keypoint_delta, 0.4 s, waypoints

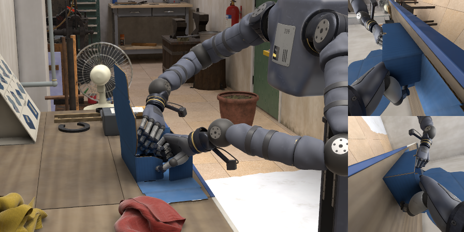R -94 525 1688, -49 81 -33, 36 -16 -92, 27, tips 14 29 123, 21 72 125, 4 69 125, -13 68 122, -28 70 109. L -54 519 1470, -79 58 -20, 27 3 -96, 0, tips 14 -36 107, 20 -49 107, 7 -46 61, -10 -43 56, -22 -42 51. Base. Camera 1372, 0 24 97, 100 0 0

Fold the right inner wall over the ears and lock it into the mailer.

R496519503506497479493502515t503514497i500489498m500495499r500497500l500497500 L498508499500502499500502499t511469470i505518487m500501502r500500500l500500500
